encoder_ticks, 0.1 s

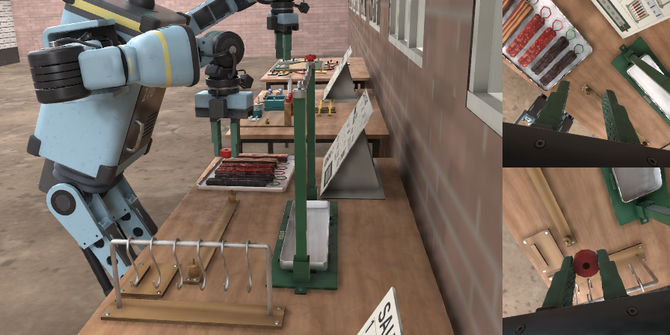R joints 119 81 -91 120 94 -94 -41, 390 -404 281, -1 1 -100, 98 -18 -1, 27. L joints 144 36 -102 102 116 -93 96, 459 162 420, -1 2 -100, 53 -85 -2, 40. Torso joints 443. Base. Camera 617 -1490 576, -15 95 -29, 99 15 -4
3398,2966,1012,3411,3117,979,1585,27,3685,2453,892,3203,3368,987,3141,40,443,0,0,2048

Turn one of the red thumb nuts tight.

3476,2918,1000,3326,3153,927,1448,0,3696,2361,897,3097,3393,976,3201,40,443,0,0,2048
